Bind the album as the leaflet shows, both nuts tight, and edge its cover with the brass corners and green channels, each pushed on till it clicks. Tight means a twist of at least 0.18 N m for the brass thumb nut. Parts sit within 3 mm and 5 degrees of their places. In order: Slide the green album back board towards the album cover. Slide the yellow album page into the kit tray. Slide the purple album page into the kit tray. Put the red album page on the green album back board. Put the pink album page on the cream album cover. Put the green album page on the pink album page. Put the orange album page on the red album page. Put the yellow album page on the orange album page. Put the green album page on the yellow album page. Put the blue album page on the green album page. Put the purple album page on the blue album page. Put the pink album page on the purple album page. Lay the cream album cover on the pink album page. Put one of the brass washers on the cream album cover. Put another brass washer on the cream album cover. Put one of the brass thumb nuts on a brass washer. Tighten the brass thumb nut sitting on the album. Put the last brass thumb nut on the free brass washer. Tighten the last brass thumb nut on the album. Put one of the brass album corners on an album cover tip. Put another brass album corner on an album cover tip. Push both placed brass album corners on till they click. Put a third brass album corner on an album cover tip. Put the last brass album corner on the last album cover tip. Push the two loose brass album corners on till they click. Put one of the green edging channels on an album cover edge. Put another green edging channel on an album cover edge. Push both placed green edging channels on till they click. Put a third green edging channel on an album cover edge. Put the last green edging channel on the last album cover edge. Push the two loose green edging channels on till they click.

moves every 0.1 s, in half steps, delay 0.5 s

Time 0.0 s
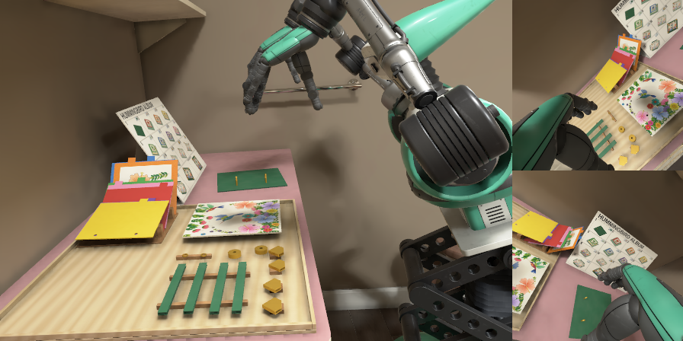C515 R512513534500600500403500523096t515488623i521606624m504606625r487607622l472604602e578503594 L511520445500600499597500478096t515512623i521394624m504394625r487393622l472396602e557525376

hold
Lm500502500
Li498500500m500519499r500511501l500502501
Li496500500m500544485r500542494l502524507
Li495500500m501555462r502564467l506554496
Lm502542456r503551448l507561468
Li498500500m502518469r502524456l504538454
Lm501504487r501504479l502512463
Lm500501494l500500483
Lm500500495r500499495l501500494
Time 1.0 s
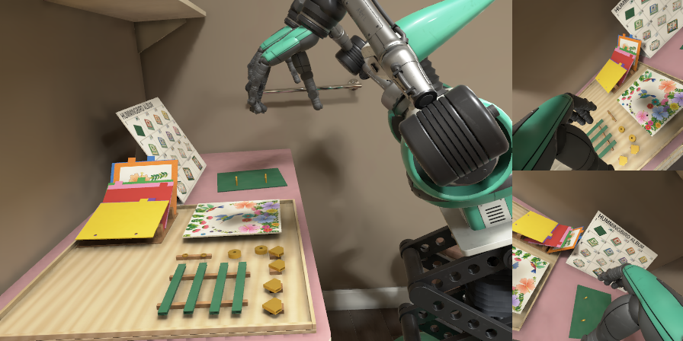C515 R512513534500600500403500523096t515488623i521606624m504606625r487607622l472604602e578503594 L511520445500600499597500478081t515512623i517394624m504438610r488437614l474422609e557525376

R501500498
R502504492494498498500 Lr500500498
R503510482487498496500 Lr500500499
R503516471480496491500
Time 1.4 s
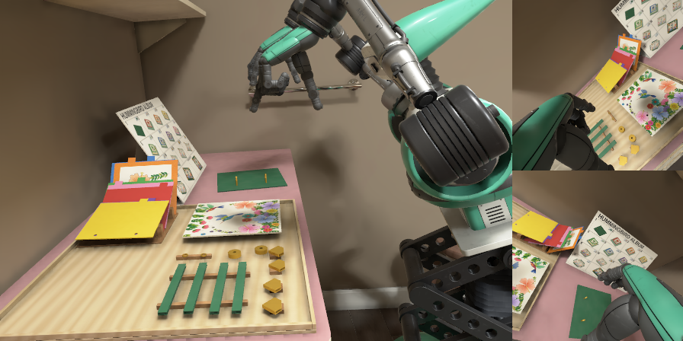C515 R512513534500600500403500523096t515488623i521606624m504606625r487607622l472604602e578503594 L511520445500600499597500478072t515512623i516395624m506456578r490461570l479461562e557525376

R506522460472496489500
R512524447463496484500
R518524436454496479500e488526511
R525518428445496474500e489530513
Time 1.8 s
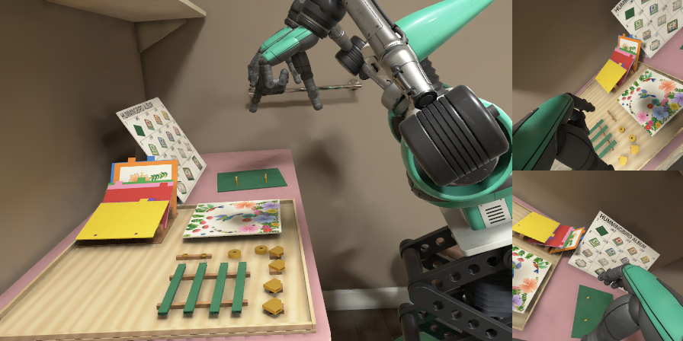C515 R512514532501600496402502522096t515488623i521606624m504606625r487607622l472604602e577504594 L511520445500600499597500478072t515512623i516394624m506456574r490460567l479461559e557525376

R530512424437500466500e485538514
R538500420432502458500e484546516
R542484421426504449500e484550516
R543464430421508439500
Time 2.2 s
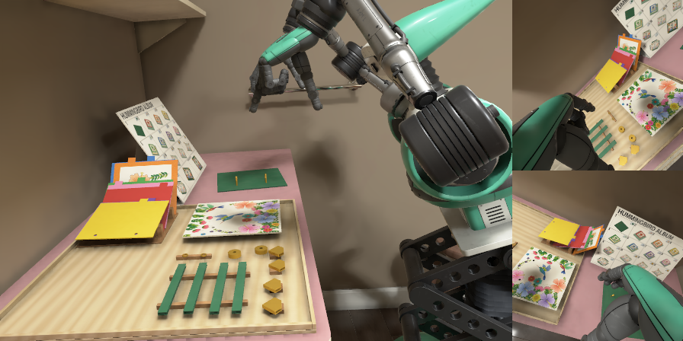C515 R515519520513595470403518516096t515488623i521606624m504606625r487607622l472604602e574508596 L511520445500600499597500478072t515512623i516394624m506456574r490460566l479461559e557525376

R539444441418512428500
R530428457415514417500
R515412480415514404500
R492404504416514394500
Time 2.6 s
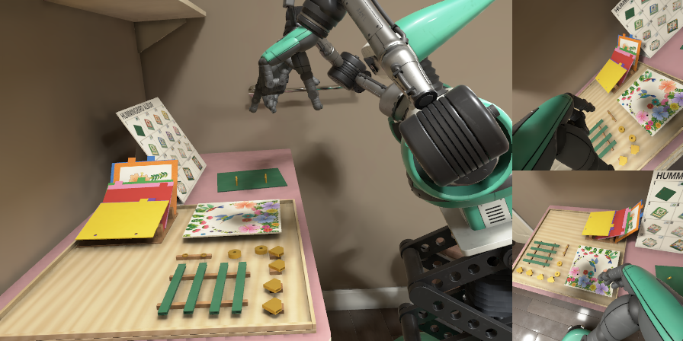C515 R522519504533569435411545503096t515488623i521606624m504606625r487607622l472604602e572514598 L511520445500600499597499478072t515512623i516394624m506456574r490460566l479461559e557525376

R462400526417516390500e505560516
R432406542422522396500e512546516 L502498501
R412420554428526402500e511532512
R399440567433526406500e513524512
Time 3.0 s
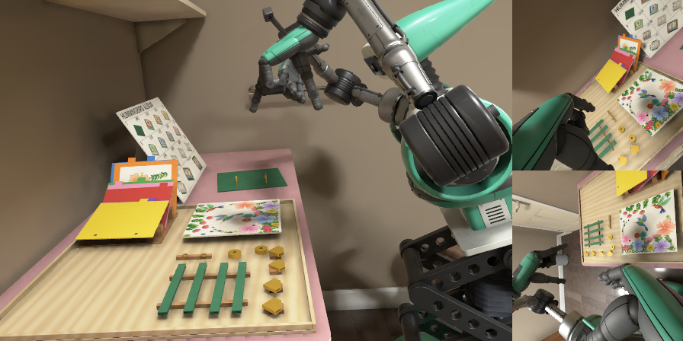C515 R530504491544497410445578471096t515488623i521606624m504606625r487607622l472604602e569527601 L511520445500600499597500478072t515512623i516394624m506456574r490460566l479461559e557525376

R388464584433528406500e515520513
R378486602431530405500
R377512618429530406500
R385540625428530408500
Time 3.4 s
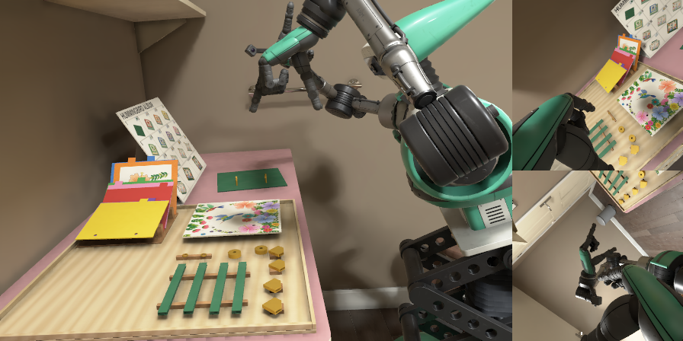C515 R519481498500428431499569428096t515488623i521606624m504606625r487607622l472604602e570539604 L511520445500600499597500478072t515512623i516394624m506456574r490460566l479461559e557525376

R397566627430530409500
R414590622431530411500
R435608614434532416500
R454622605435532419500
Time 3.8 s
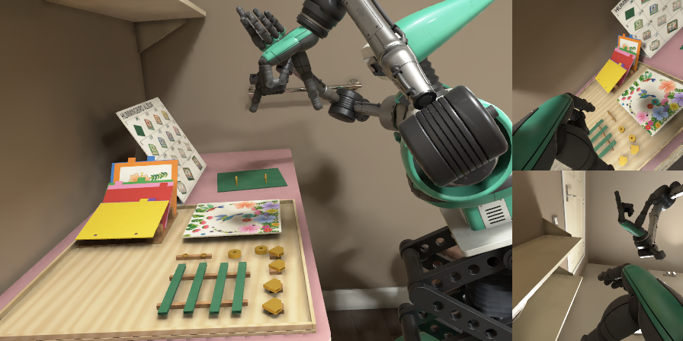C515 R488475522430431483512512401096t515488623i521606624m504606625r487607622l472604602e573544607 L511520445500600499597500478072t515512623i516394624m506456574r490460566l479461559e557525376

R470626610439536422500e513518506
R478628631442542423500e513518506
R489628654444546426500e515516507
R505626659444546430500e515516507 L500500500
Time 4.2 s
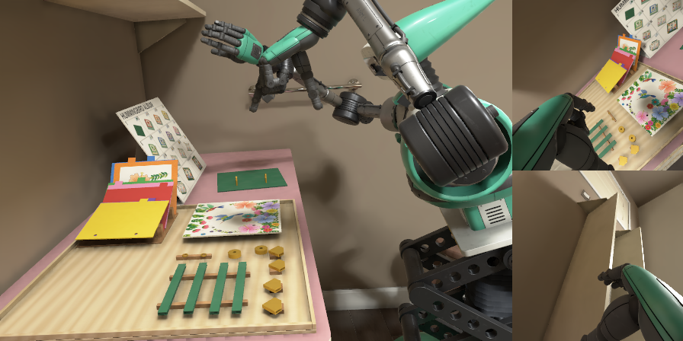C515 R469495550403489523482462409096t515488623i521606624m504606625r487607622l472604602e577547609 L511520445500600499597500478072t515512623i516394624m506456574r490460566l479461559e557525376

R524618644447542435500e515514507
R540608620452538441500e513512506
R548594593456532446500e511512504
R551578571461524452500e510510503
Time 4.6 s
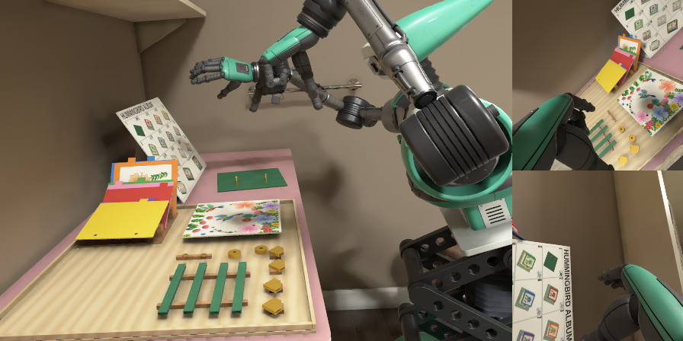C515 R464525578425554539435451442096t515488623i521606624m504606625r487607622l472604602e580550611 L511520445500600499597500478072t515512623i516394624m506456574r490460566l479461559e557525376

R551564552466520460500e508506502
R546552540471516466500e508508502
R539536529477512474500e506504502
R532528518483508480500
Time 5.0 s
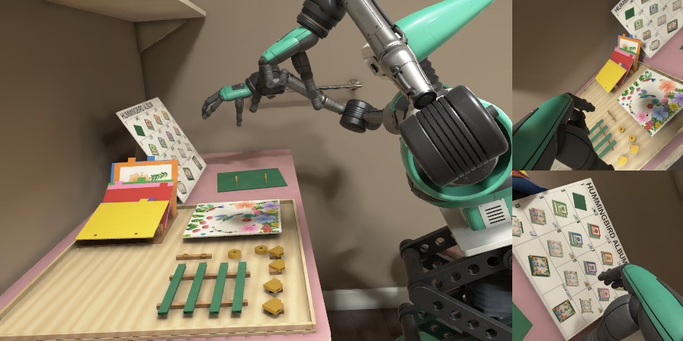C515 R471548602463588528408469476096t515488623i521606624m504606625r487607622l472604602e583553612 L511520445500600499597499478072t515512623i516394624m506456574r490460566l479461559e557525376

R522514511489506488500
R511506506494502494500
hold
hold
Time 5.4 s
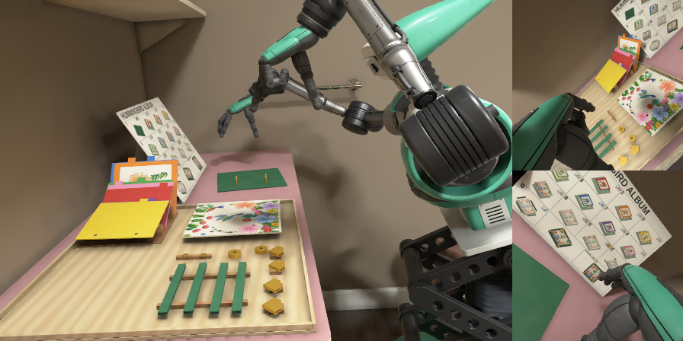C515 R483562612492599507401492493096t515488623i521606624m504606625r487607622l472604602e585555613 L511520445500600499597500478072t515512623i516394624m506456574r490460566l479461559e557525376

hold
hold
hold
R500498500
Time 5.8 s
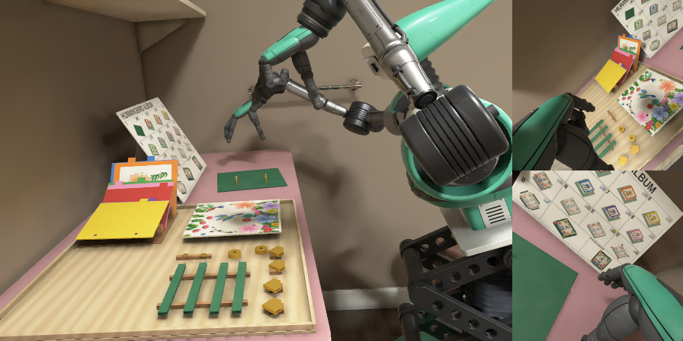C515 R487565613500600500400500497096t515488623i521606624m504606625r487607622l472604602e586555613 L511520445500600499597500478072t515512623i516394624m506456574r490460566l479461559e557525376

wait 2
R500490500t500501501i500499501m500498500r500498500l500499501 L463504518502498501500t500498500i500501500
R500480500t500504501i500498501m500499500 L425506537506496500500t500493502i500507502e457488529
R500478500t500513503i500493502m500496500r500498500 L407502548506496500500t500488501i500511501e448482538
R500484500t500501500i500499500m500499500 L405492548506496500500t500486500i500515498e451476543
R502494501m500499500 L408482546508496500500t500489497i500512495e453470548
R502506501t500494499 L410478547508494502500t500491492i500511487
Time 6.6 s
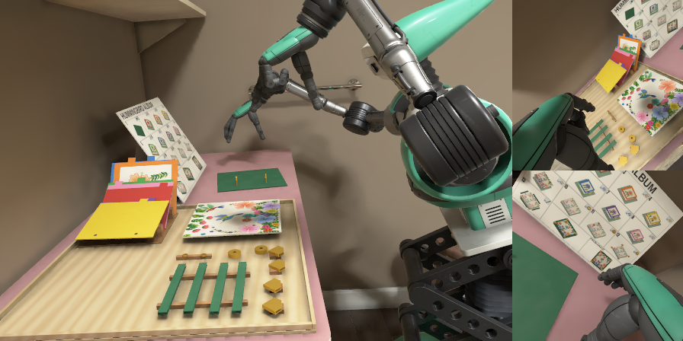C515 R487565613500600500400500497096t515488623i521606624m504606625r487607622l472604602e586555613 L511520446500600500598500478072t515512623i516395624m506456574r490460566l479461559e556524377

R502516501 L410476547508494502500t500489484i500512485
R500522500 L410480547508494502500t501490485i501510488
R500522500 L407490548508496502500t501489490i501510495
R501520498 L408502546508496502500t501490496i501505499e464484562
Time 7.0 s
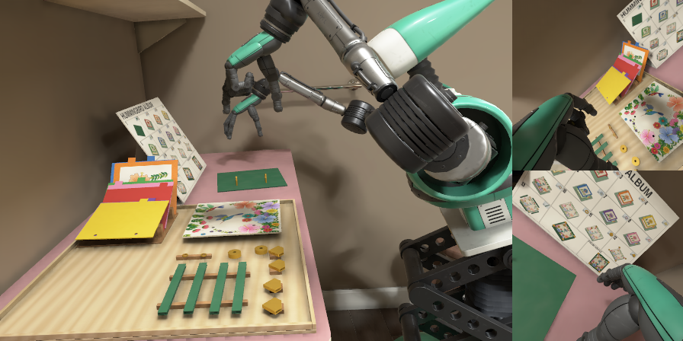C515 R487561613500600500400500497092t515495625i521601625m504604625r488604622l472603603e585554613 L491520456502600504598499481050t515498624i516410624m506456574r490460566l479461559e545519386

R501518498 L410520545506494502500t500493498i501505498m500500499r500500499l500499499e467492559
R502520501 L415534543506494502500t499500500i500502500m500501500l500499500e469502553
R502520501 L420550540508496502500t500499500i500502500
R501520498 L426564535508496502500m500500501l500500501
